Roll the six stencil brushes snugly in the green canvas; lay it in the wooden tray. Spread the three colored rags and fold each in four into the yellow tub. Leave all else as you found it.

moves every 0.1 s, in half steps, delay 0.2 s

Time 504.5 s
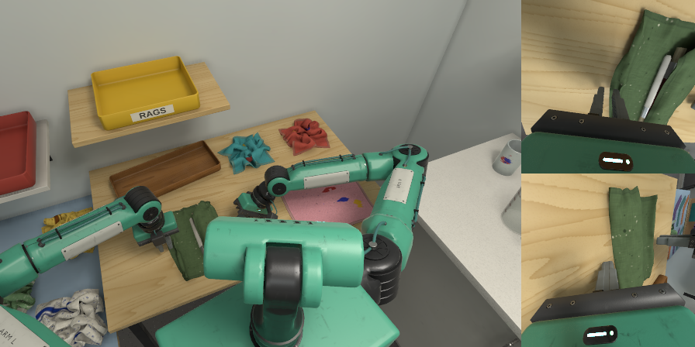C548 R481726397438574474431433471000e607673416 L434723380506600502592493538016e365656313

R523472517502500496500 L503488488500500498500
R519464529505502490500 L507482484502500498500
R502452536507502486500 L509480482502500498500
R474448539509500480500 L509480478502498496500
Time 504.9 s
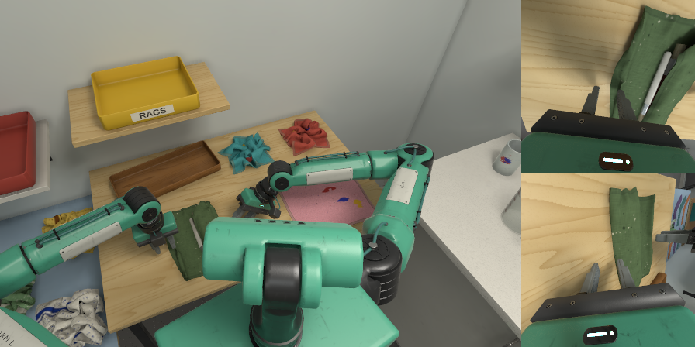C548 R484722400440576475430435471034e610672415 L434721378507600502592493538034e365656313

R450450543511500475500e410464546 L507484476
R436460537511500473500 L507488476
R433472531511500473500 L511490475500500498500
R431488521511500473500 L515492475
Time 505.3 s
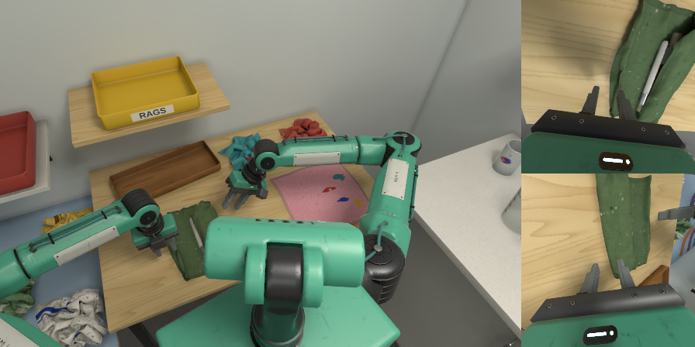C548 R478712409452586480421448467034e600666421 L436718374509600504592491539034e363655310

R427494514513500473500 L515494473
R422498504513500473500 L515494473
R418498496513500473500e364466509 L517494473
R417498488513500473500 L517496473
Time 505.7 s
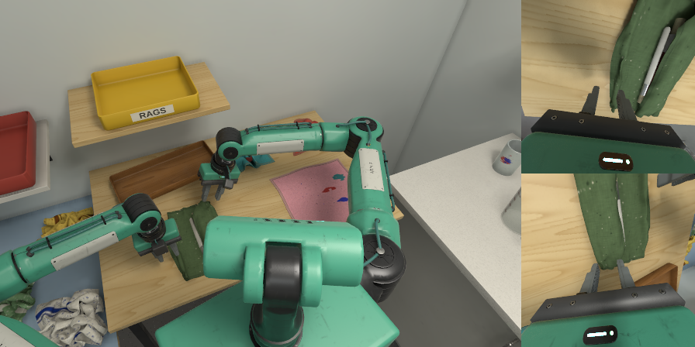C548 R462710414471595487412468464034e574660429 L439717369509599504592490539034e362654308

R421498484513502475500 L517498473
R427504476511502475500 L519498477e500496502
R434514471511500477500 L521498479e500496504
R441522473509500480500 L521500481e502500506
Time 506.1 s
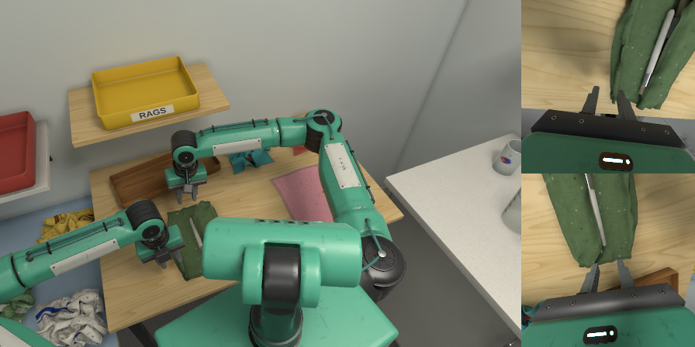C548 R444710412490599496408490462034e545653429 L442716364510599504592490538034e362654308

R445528475509500482500 L521504485e504504510
R457524480507500486500 L518504491e502504508
R471516487506500492500 L514502493
R490510493502500496500
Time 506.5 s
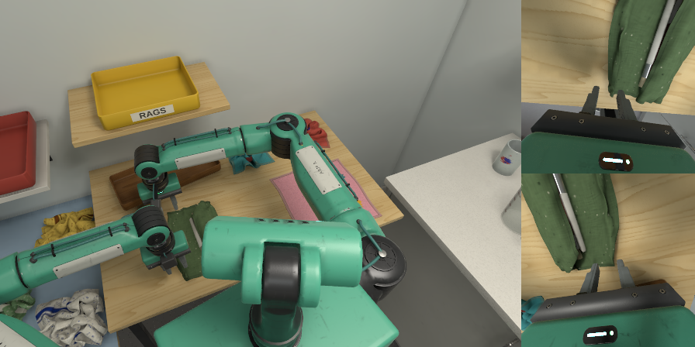C548 R431715406506600502408507462034e522651422 L446717361510599504592490538034e363653309

L506498498
hold
R502498500
hold
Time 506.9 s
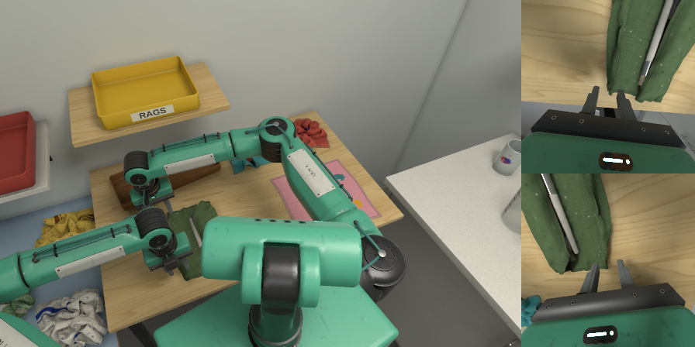C548 R429717405510599504408510462034e515652419 L447717360510599504592490539034e363654310

hold
L502500500
R504498500
L504498500
hold
L502498500
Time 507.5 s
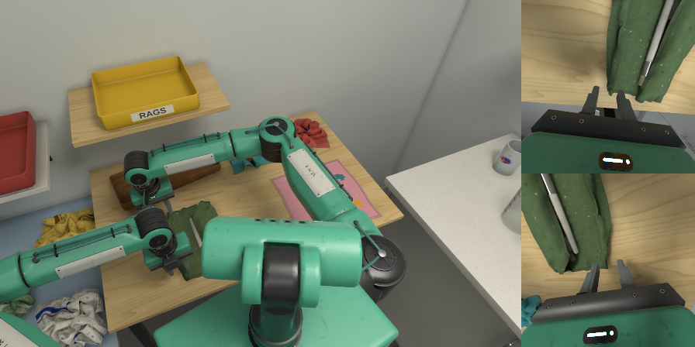C548 R429717405509599504408510462034e515652419 L447717360510599504592490539034e363654310

hold
R510498504500500500494 L508498500502500500490
R522494509502500498500 L520496501502500498500
R537492518504500496500 L534496502502500496500
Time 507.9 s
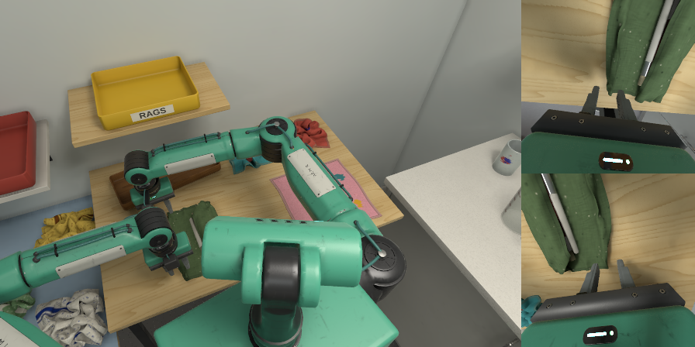C548 R429717405509599504408510462031e515652419 L448717360510599504592490539034e363654310

R549494526504498494500 L546496506504500494500
R556496529504500492500 L552498507504502492500
R557498527504500490500e535490512 L552500507504500492500
R555500525504500490500e531490511 L548502506504500492500
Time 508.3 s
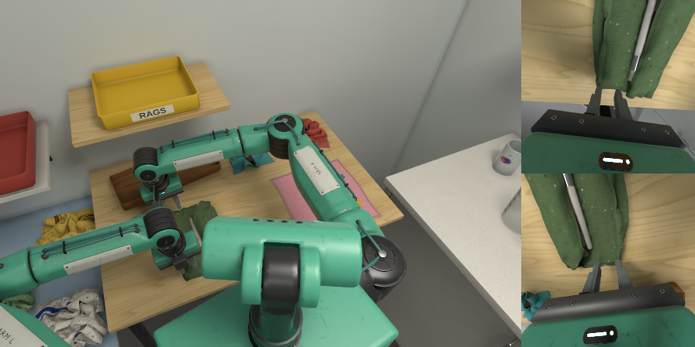C548 R437716410513599506409514462028e520651422 L455717361513599506591485538024e366655314

R551506525504500492500e531496511 L544508506506500492500
R543510520504500492500 L536510506504500492500
R533508514502500494500 L526510505504500492500
R520506507502500496500 L518506501
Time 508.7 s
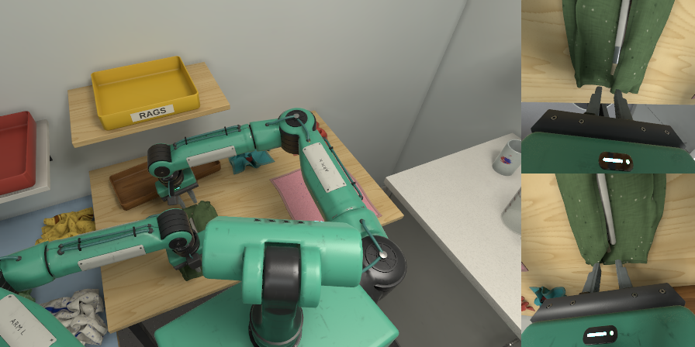C548 R448717416519598509410521463028e528649424 L465718363519598509590479537024e369657321

hold
hold
hold
hold
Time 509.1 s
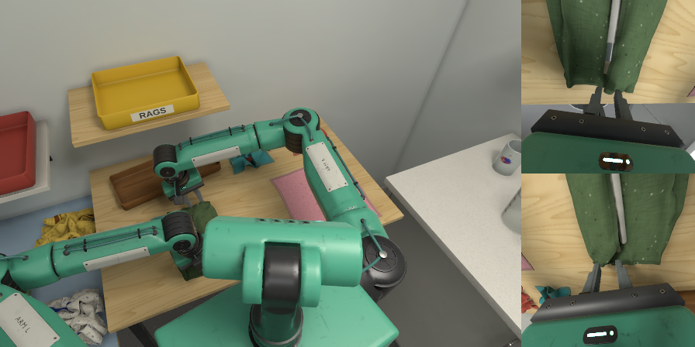C548 R452719417522597510410524463028e531650425 L468719363522597510590476537024e371660322

R502502500 L502504500
R504508500 L502510500
R504512500 L502514498
R504516500 L500516498
R504516502 L500518498e502508500
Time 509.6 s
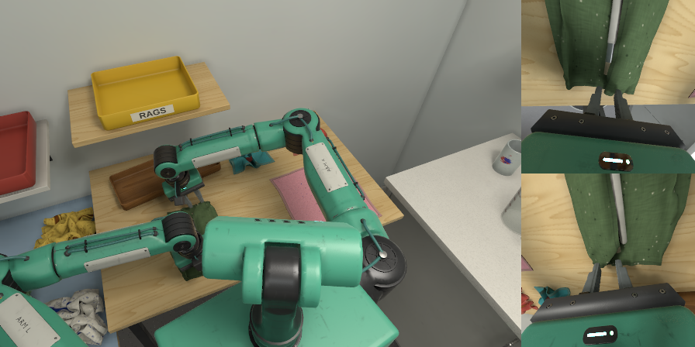C548 R452720417522597510410524463028e531650425 L468721364522597510590476537024e371661322

R506514502500500498500 L502518498e500506500
R504510500 L502512498
R504508498 L500508498
L500502500
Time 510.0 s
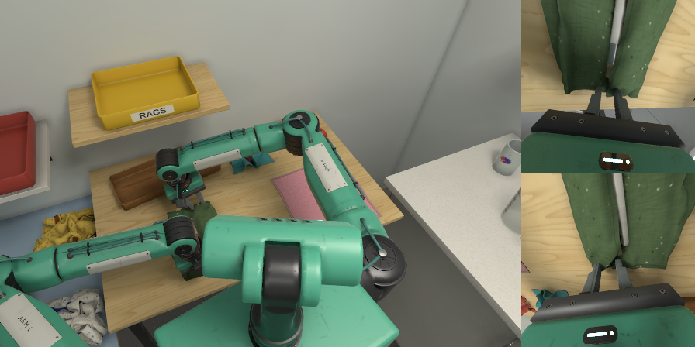C548 R453723418523597509411525463028e531652426 L468725363522597510590476537024e371662322

hold
hold
hold
R502498500500500500497 L502498498500500500497
L504498498
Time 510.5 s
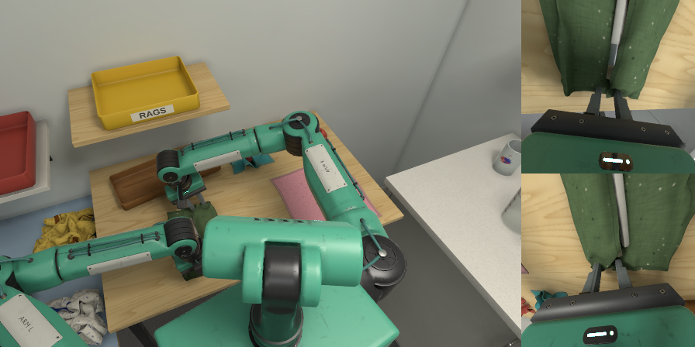C548 R453724418523597510411525463028e531653426 L468726364522597510590476537024e371663322

R504498500500500500497 L504498500500500500497
L504500500
R504498500500500500497 L504500500500500500497
L504498500
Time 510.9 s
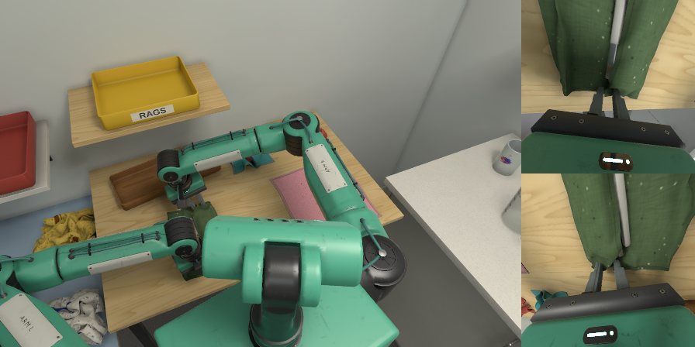C548 R453724418523597509411525463022e531653426 L468725364522597510590476537017e371663323

R504498500500500502497 L504498500500500500497
hold
R504498500500500500497 L504498500500500500497
L504498500
